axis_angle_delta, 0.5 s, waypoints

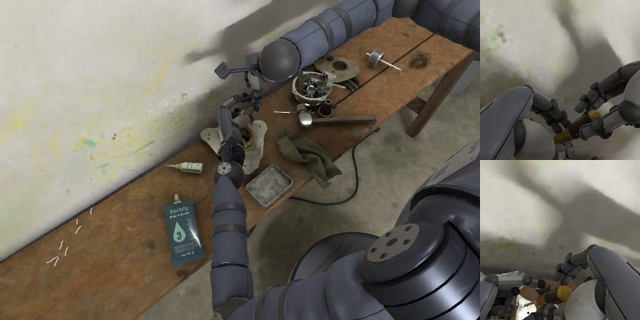R 556 16 191, 7 -1 -100, 86 -51 6, 32, tips 15 23 124, 24 70 125, 6 71 126, -10 40 63, -22 39 57. L 561 21 149, 11 -99 -7, -99 -11 -7, 15, tips 15 -28 124, 24 -57 126, 7 -58 126, -11 -43 56, -22 -41 51. Base. Camera 137 405 783, 41 -33 -85, -66 -75 -3

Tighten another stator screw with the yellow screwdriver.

right position: -0.2 -0.2 0.1; rotation: -0.07 0.01 1.00 49.2; gripper: 3.3; thumb: 0.0 0.0 0.0; index: 0.0 -0.1 0.0; middle: 0.0 -0.1 0.0; ring: 0.0 0.0 0.3; little: 0.0 0.0 0.2
left position: 0.0 0.0 0.0; gripper: 0.0; thumb: 0.1 -1.3 -0.3; index: -0.1 0.6 -0.2; middle: -0.1 0.6 -0.3; ring: 0.0 0.0 0.0; little: 0.1 0.0 0.0
base: 0.0 0.0 0.0
